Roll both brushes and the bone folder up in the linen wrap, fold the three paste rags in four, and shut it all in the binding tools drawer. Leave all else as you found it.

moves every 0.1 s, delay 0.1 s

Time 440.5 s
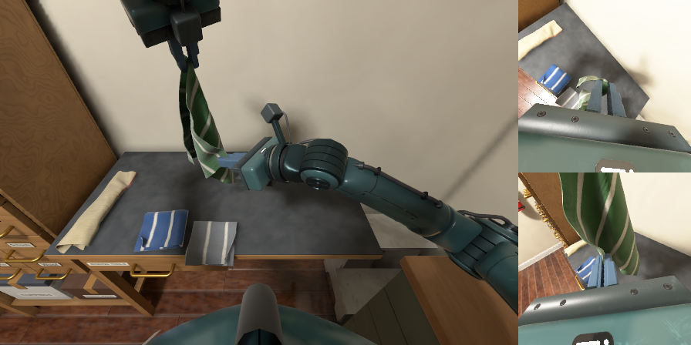C543 R482569341421537549552499585002e590579295 L469527353488583555582477553011e409496293 E500542

R525495496493499489500 L508509493492493486500
R526496496493499489500 L508509493492493486500
R526495496494498489500 L508509493492492486500
R525495496495495490500 L508508492492491488500
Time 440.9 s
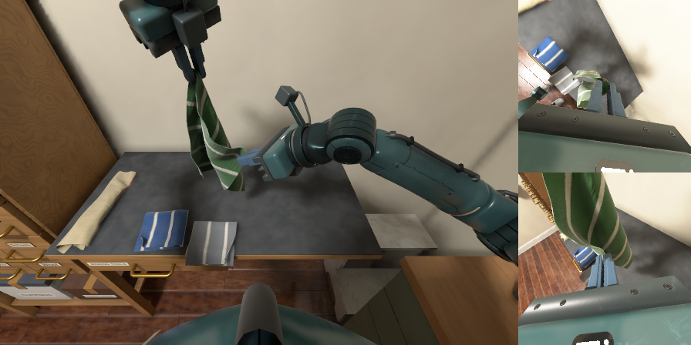C543 R493567339427554543551500586002e598569296 L473531350500590544571469564011e407499294 E500542

R525494496496493491500 L508508491492490491500
R526493497496492491500 L508508491492490493500
R526492497496492491500 L509509492491490493500
R526493497496491491500 L509509492491489492500
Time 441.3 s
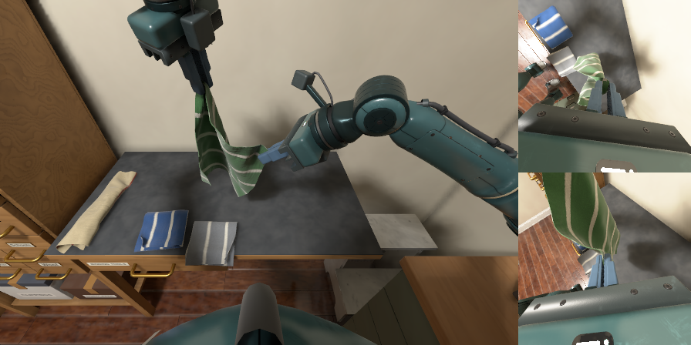C543 R503564337432566532542499591002e603561295 L476534347507594534556468576011e407501295 E500542

R526494497497491491500 L508509492491489492500
R526493497497491491500 L508508491492490492500
R526493496497491491500 L508508491491490492500
R526492497496491491500 L509508492491489492500
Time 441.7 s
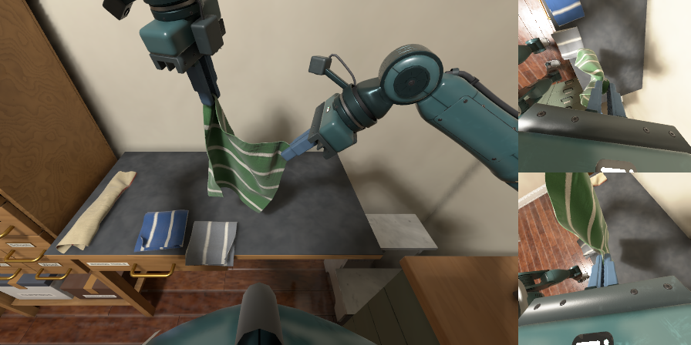C543 R514561335438575521530499595002e607555294 L479538343514596523540473588011e407503297 E500542

R527493497496492490500 L509508492491489492500
R526492496497492490500 L510510490492490493500
R525491494499493489500 L511512487492491493500
R525491494499493488500 L513514486492492493500
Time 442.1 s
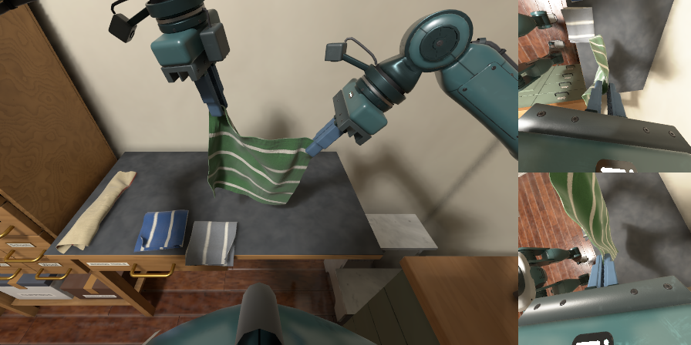C543 R525558334447584510518500598002e609550294 L483541339521597513524482595011e407505298 E500542

R525492494499493488500 L513514486492492492500
R525492495498493489500 L512513487492491492500e496506500
R525491494498493489500 L512513487491491493500
R525491494499493488500e503481499 L513513486491491493500
